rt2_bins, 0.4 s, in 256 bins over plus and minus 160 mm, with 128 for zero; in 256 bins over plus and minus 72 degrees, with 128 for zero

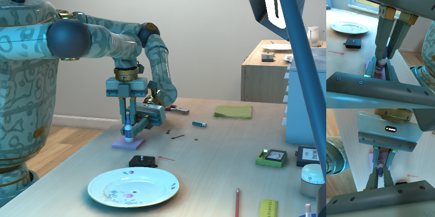R 442 33 77, 0 1 -100, 99 16 0, 15. L 442 31 41, -22 -93 -30, -97 23 0, 24. Camera 936 -1157 477, -30 91 -28, 95 30 -2

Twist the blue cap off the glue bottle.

0 128 128 128 128 127 212 255 128 128 128 129 128 126 204
